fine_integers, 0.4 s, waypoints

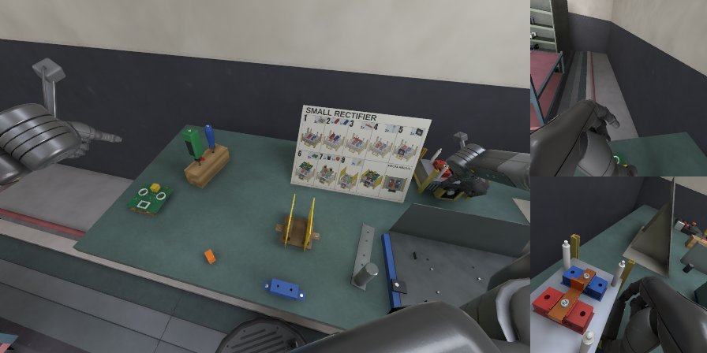R 335 -803 65, 28 -14 -95, -44 -90 1, 38, tips 15 11 125, 15 84 125, 6 45 63, -10 43 56, -22 42 51. L 556 250 336, 66 -32 -68, -44 -90 0, 42, tips 15 -7 125, 15 -83 126, 6 -43 74, -10 -40 66, -21 -39 60. Base. Head -16 47. Camera 59 -16 632, 66 -19 -73, -27 -96 0
33528,-80256,6476,29486,-6853,4733,3807,1486,1112,12456,1531,8359,12543,634,4480,6289,-984,4299,5615,-2178,4171,5068,55629,25037,33599,26523,-6042,11610,4154,1513,-682,12476,1506,-8335,12561,643,-4338,7425,-999,-3999,6628,-2148,-3923,5981,0,0,0,-2769,8229

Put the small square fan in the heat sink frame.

33497,-80237,6505,29502,-6876,4748,4633,1491,411,12453,1528,9145,12540,634,4380,6689,-984,4099,5915,-2178,4071,5368,58838,25215,24575,26907,-6508,10608,3128,1509,-1049,12480,1507,-7540,12562,644,-4342,7445,-1000,-4002,6537,-2150,-3924,5890,-8,-8,0,-2755,8223
